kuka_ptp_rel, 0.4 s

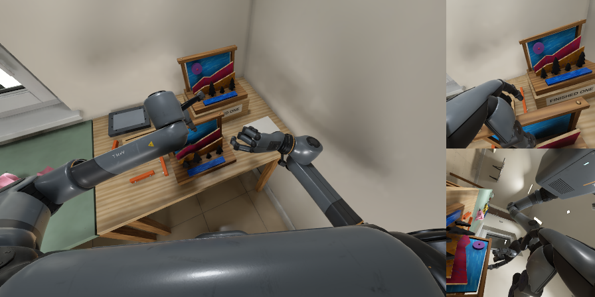R joints -11 33 -16 108 -47 59 12, 446 -81 216, 73 68 -8, -59 68 43, 30, tips 17 15 108, 27 78 109, 6 44 75, -13 40 67. L joints 34 48 -51 129 18 -93 106, 532 92 192, 15 -29 -95, -86 -51 2, 48, tips 16 -2 123, 28 -90 125, 6 -44 74, -13 -40 70. Torso joints 637. Base. Head -4 57. Camera 120 -5 637, 54 -4 -84, -8 -100 0

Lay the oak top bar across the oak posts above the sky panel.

R: GRIP(30.0)
L: PTP_REL {A1 -1.84, A2 8.80, A3 13.79, A4 4.39, A5 12.12, A6 0.06, A7 -6.54}
L: SET_ring({ring_x 0.0, ring_y 0.1, ring_z -0.9})
